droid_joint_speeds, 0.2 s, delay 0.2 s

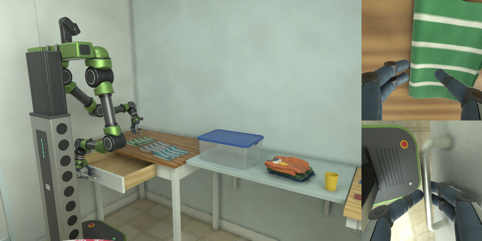R joints -91 -20 104 19 -85 89, 93 25 690, 36 -1 -93, 93 0 36, 5, tips 0 -6 142, 12 15 147, -12 16 147. L joints 2 39 54 40 -99 84, 683 173 850, 0 -1 -100, -14 -99 1, 41, tips 0 30 146, 12 -28 147, -12 -28 147. Torso joints 617. Base. Camera -814 -1507 1400, 77 61 -20, 62 -79 -2

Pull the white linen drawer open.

[0.58, -0.04, 0.50, 0.47, -0.60, -0.19, 0.76, 0.000, -0.020, 0.002, 0.000, 0.007, 0.001, 0.000, 0.008, -0.001, 0.00, 0.05, -0.12, -0.01, 0.05, -0.04, 0.67, 0.000, 0.000, 0.000, 0.000, 0.000, 0.000, 0.000, -0.006, 0.000, -0.001, 0.000, 0.000, 0.00]
